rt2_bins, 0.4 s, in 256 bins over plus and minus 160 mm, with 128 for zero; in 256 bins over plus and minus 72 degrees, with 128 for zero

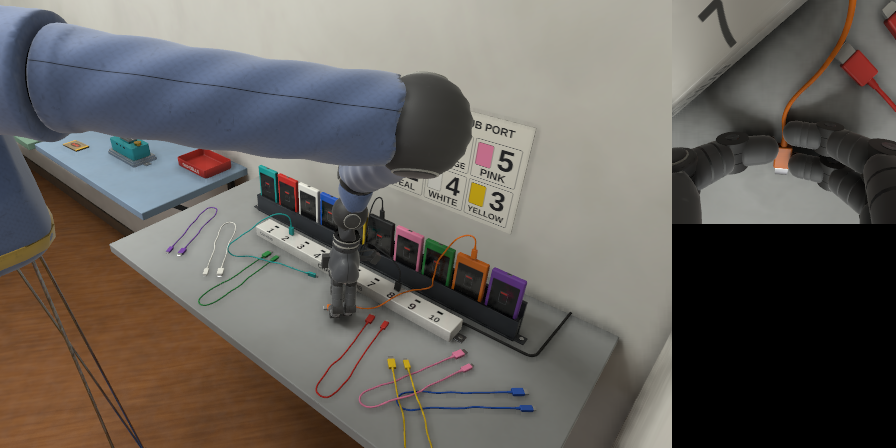R 652 -314 855, -7 5 -100, -57 -82 0, 5, tips 0 -16 158, 15 8 160, -15 15 161. Base. Camera 39 -950 1661, 58 61 -54, 73 -69 1

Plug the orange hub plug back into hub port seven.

0 128 128 130 128 128 128 255 128 130 127 128 127 128 128 126 127 128 128 128
